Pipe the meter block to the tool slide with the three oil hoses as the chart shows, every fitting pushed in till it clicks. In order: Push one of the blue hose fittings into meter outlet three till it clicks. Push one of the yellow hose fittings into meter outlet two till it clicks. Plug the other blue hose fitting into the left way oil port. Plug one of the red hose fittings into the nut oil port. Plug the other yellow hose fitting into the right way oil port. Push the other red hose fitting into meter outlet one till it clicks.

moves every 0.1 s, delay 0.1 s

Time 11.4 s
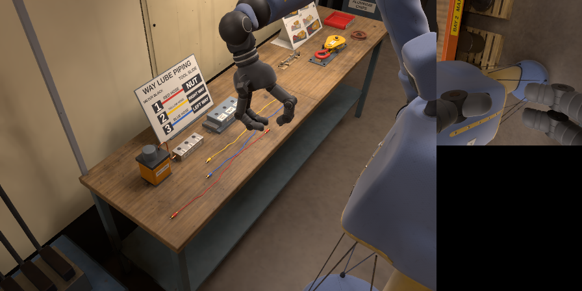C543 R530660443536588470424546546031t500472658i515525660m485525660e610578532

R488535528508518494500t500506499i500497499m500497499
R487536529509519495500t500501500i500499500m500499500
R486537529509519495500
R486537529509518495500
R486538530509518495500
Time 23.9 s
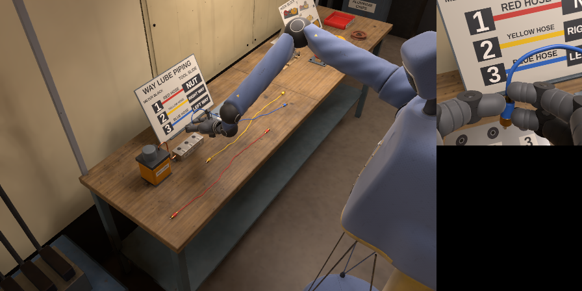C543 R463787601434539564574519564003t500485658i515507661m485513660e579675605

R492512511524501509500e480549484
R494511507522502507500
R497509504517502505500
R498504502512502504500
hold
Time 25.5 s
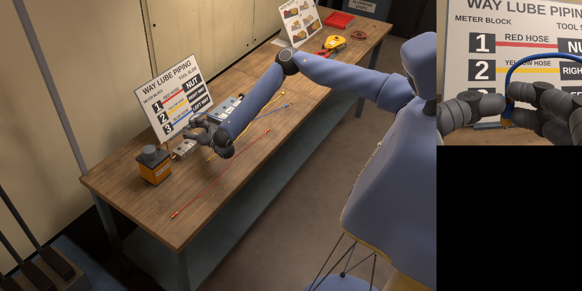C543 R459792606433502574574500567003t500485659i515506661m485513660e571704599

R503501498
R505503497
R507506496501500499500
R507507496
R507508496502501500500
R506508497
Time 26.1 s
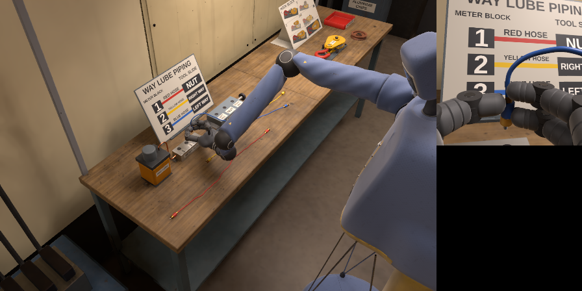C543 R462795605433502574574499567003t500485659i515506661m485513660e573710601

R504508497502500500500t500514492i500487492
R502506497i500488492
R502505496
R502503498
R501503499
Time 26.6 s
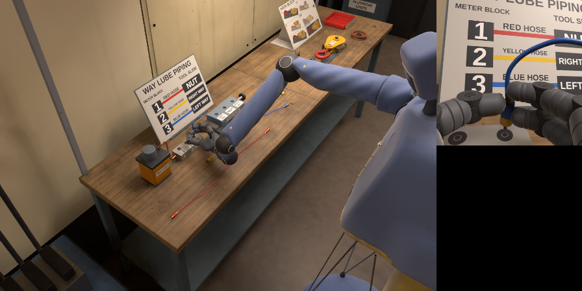C543 R463800605433500575575498567003t500485659i515506661m485513660e573713600

R501504498
R501504497
R501504498
Ri500487492m500487494
Rt500516490i500486491m500486493
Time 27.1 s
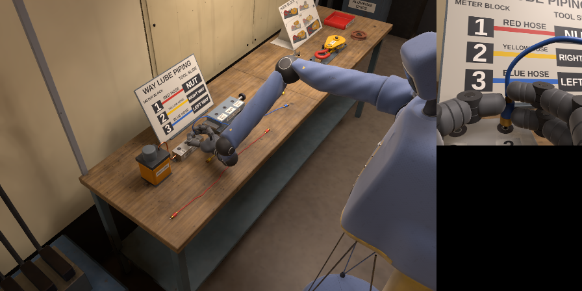C543 R463802605433500575575498567003t500484659i515506661m485513660e572714599

Rt500518489i500485490m500485492
Rt500519488i500484489m500484491
hold
hold
R501503498
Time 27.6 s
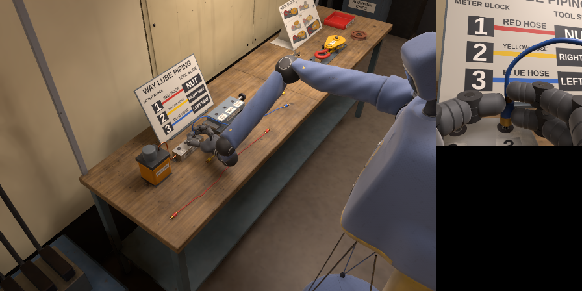C543 R463802605433501575575498567003t500484659i515506661m485512660e572714599

R501505499
R501507499
R501508498
R501510498
R501511498
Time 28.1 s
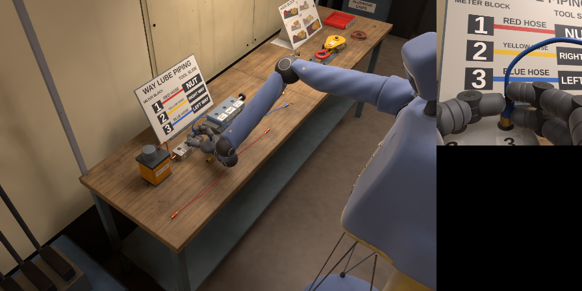C543 R463803605434500575575498566002t500484659i515506661m485512661e571714597

hold
hold
R502505499
R502502499
R501499499
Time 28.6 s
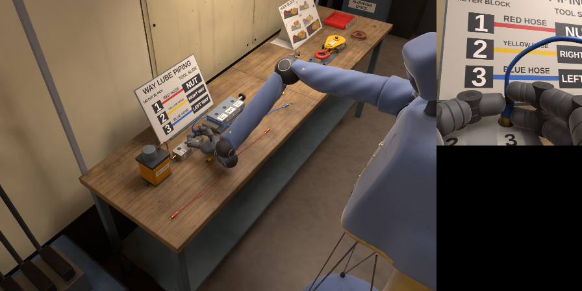C543 R463804605434500575575498566003t500484659i515506661m485513661e570714597

R501497499
R501497499501500500500
hold
hold
Rt500517489i500487491m500486492
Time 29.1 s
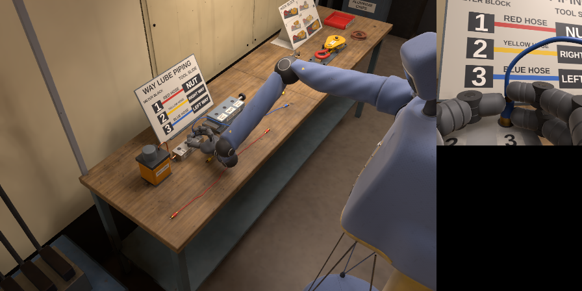C543 R463804605433501575575497567002t500484659i515506661m485512661e571715598

R501498499t500507494i500499496m500496496
Rt500495499i500513499m500507499
Rt500490501i500516499m500511500
Rt500489502i500516500m500513501
Rt500493500i500508500m500507500
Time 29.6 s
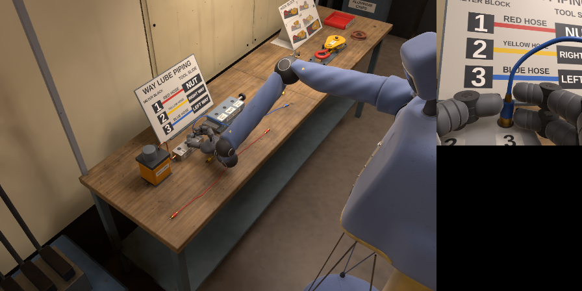C543 R463803605434500575575497566015t500480659i515516660m485518660e571715598

Rt500498499m500502500
Rt500501499
hold
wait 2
R501499497
hold
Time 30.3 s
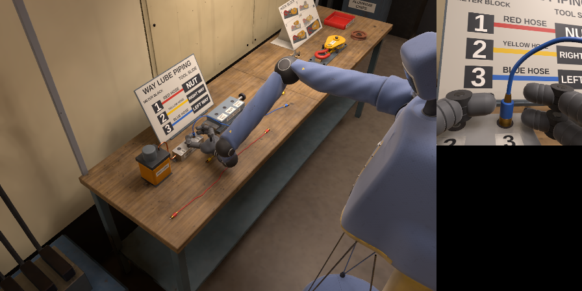C543 R463803605433500575575497567027t500475659i515524660m485524660e571715598

R502498497
R503497496
R505498494
R508498491
R512497487
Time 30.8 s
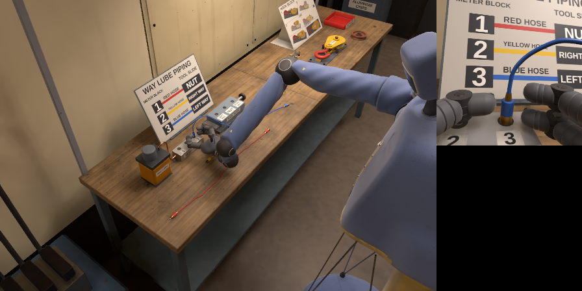C543 R464803603433501575575497567027t500475659i515524660m485524660e574718601

R516497482e516520513
R520496478e520522516
R521495477
R518494479500499500500
R515492482497497500500
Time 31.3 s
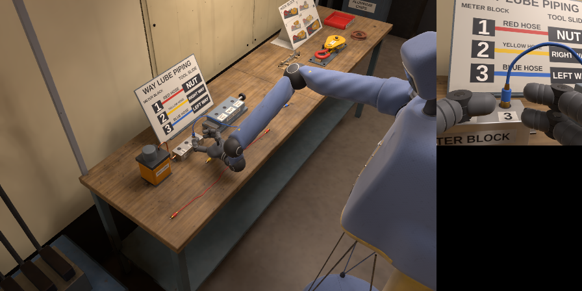C543 R473801593434502575575497566027t500475659i515524660m485524660e586732610

R514490483492493499500
R512490486489492498500
R508492489489493497500
R505494491490494496500
R504494492490495496500
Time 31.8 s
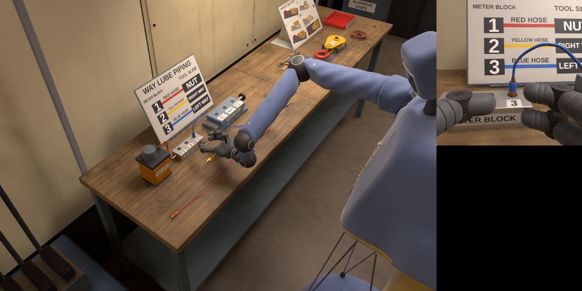C543 R479798586426515565567507574027t500475659i515524660m485524660e586713613

R505494493490496495500e484427487
R506494494488496494500e489421486
R506493493486495492500e498420490
R507493493485495491500e510434499
R506491493482496488500e528455517
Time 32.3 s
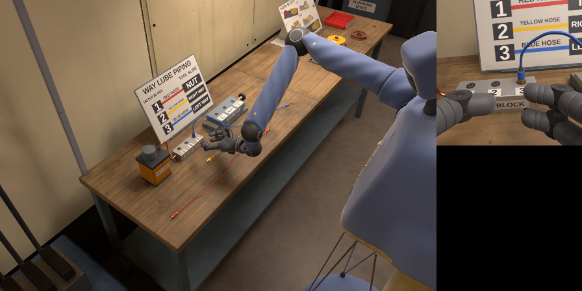C543 R482796583423534554561517577027t500475659i515524660m485524660e584678610

R506492491479497485500e543487535
R504490490478500483500e541505535
R503491491479503482500e524504520
R501493492481507482500
R500494492483512482500
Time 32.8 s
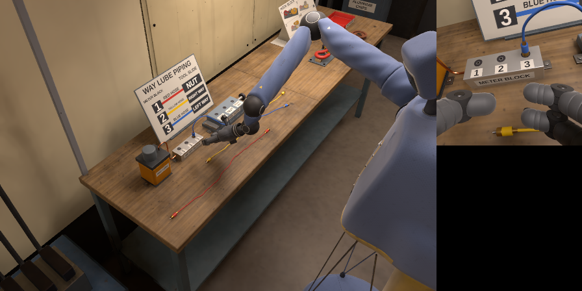C543 R484794579437570535568528567027t500475659i515524660m485524660e597674621

R500496492485515483500
R500497494486518484500
R500499495487521485500e478495480
R499500496488522487500e476497478
R499502495490523489500
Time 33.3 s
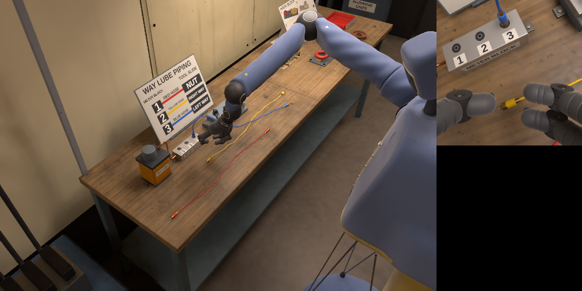C543 R485794576469591527592521535027t500475659i515524660m485524660e588671612

R499505496490524490500
R499507497491524492500e481506483
R498508498492525493500e482495480
R498508498492525495500e485496483
R498510498492525496500e491508492
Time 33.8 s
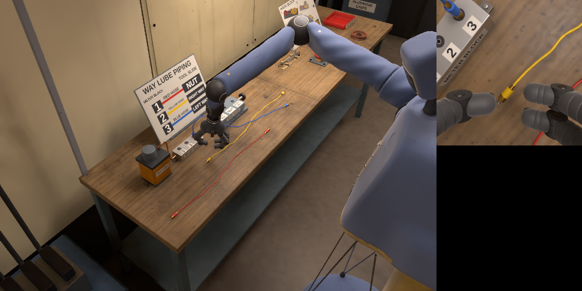C543 R485798575494598518599509488027t500475659i515524660m485524660e579672604

R499513499492525498500e495520500
R500515500492525499500
R500514501493525500500
R500512499493524501500
R500508499495518501500
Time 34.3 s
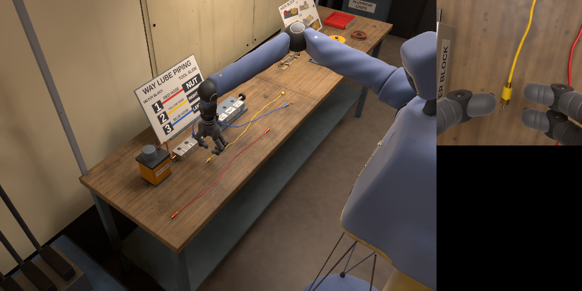C543 R485806575501600504582502443027t500475659i515524660m485524660e579683607

R500505499497512501500
R500502498498506501500
hold
hold
hold
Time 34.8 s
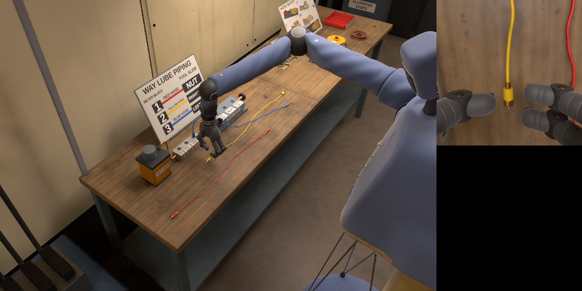C543 R485808575500600499572500431027t500475659i515524660m485524660e581687609

hold
hold
hold
R500499500
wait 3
R499506497501497500500
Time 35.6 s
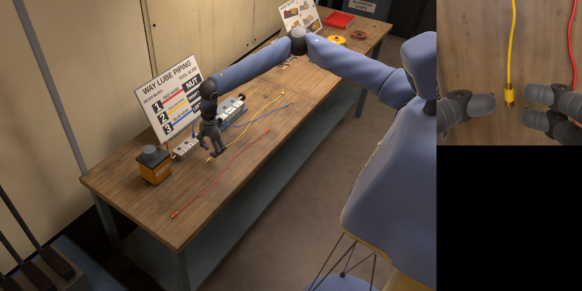C543 R484809575500600499572500431027t500475659i515524660m485524660e581687609

R498514496501495500500
R498518495501494500500
R499517496501494500500
R500515497500496500500
R501513498
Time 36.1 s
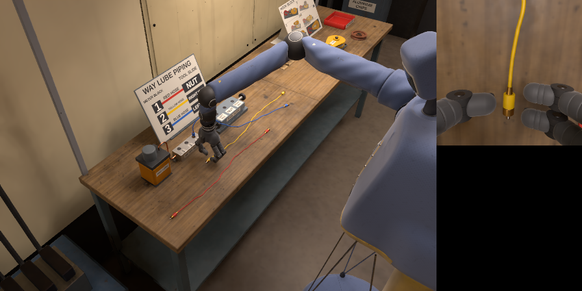C543 R483817574500600500579500438027t500475659i515524660m485524660e578691607

R501511499
R500509499
R500505499
hold
hold
R500499498t500504500i500496500m500495500
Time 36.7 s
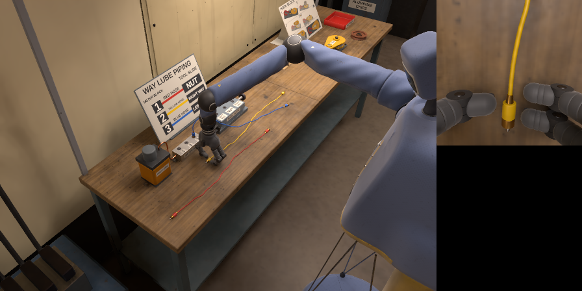C543 R484821574500600500579500438027t500475658i515524660m485524660e578694607

R500499497
R500500497t500504500i500496500
R501501498t500503500i500496500m500495500
Ri500496501
R501501499t500503501i500496501m500496501
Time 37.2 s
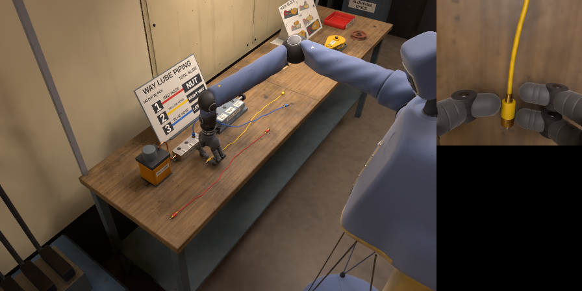C543 R484821574500600500579500438015t500480658i515518659m485517659e578694607

Rt500503501i500496501m500496501
Rt500503500i500496500m500496500
R500502499t500498500i500495500m500501500
Ri500495500
hold
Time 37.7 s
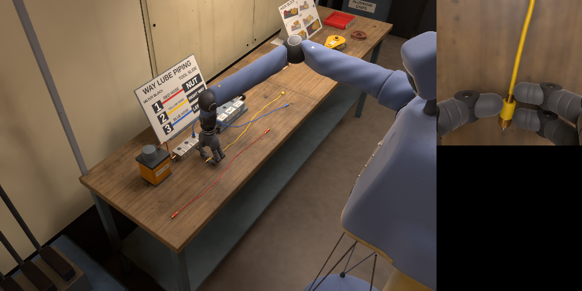C543 R484821574500600500579500438010t500481658i515513659m485514660e578694607

Ri500496501
Ri500496501
Ri500496501
Rt500503500i500499500m500499500
Rt500506498i500498498m500496498
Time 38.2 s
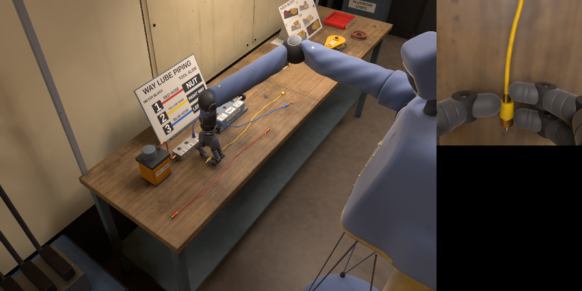C543 R484821574500600500579500438009t500480658i515508660m485516660e578694606

Rt500510496i500495497m500493497
Ri500494497m500493497
R501500499t500510495i500492496m500492496
R501497499t500515492i500488494m500487494
R500491499501499500500t500516491i500487493
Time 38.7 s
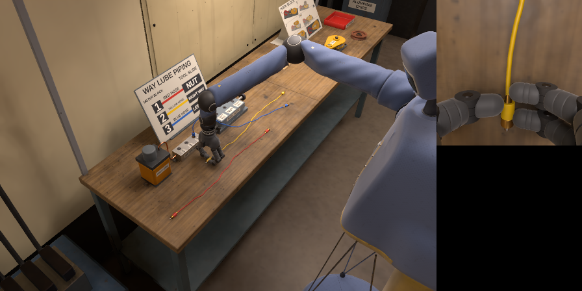C543 R484821574500600500579500438006t500483657i515509659m485514659e578694607

R499481499502495501500t500516491i500486493m500486494
R499473499504490501500t500515492i500487493m500487494e497478495
R498468500507485502500t500511494i500489494m500490495e496469492
R496467500509480503500t500512493m500489495
R494469501511478504500t500512494i500489494m500490495
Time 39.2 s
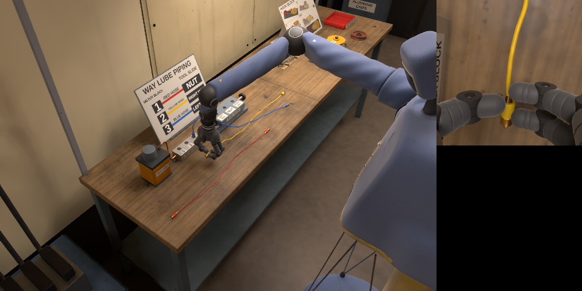C543 R482808575496599509590508457004t500485658i515508660m485513659e578681605

R492471502512478505500
R491475503512479506500t500514492i500487493m500488494
R490477504512479507500t500515491i500486492m500487493
R489480505513480508500t500514492i500487493m500488494
R489482506514481509500t500516491i500486492m500487493
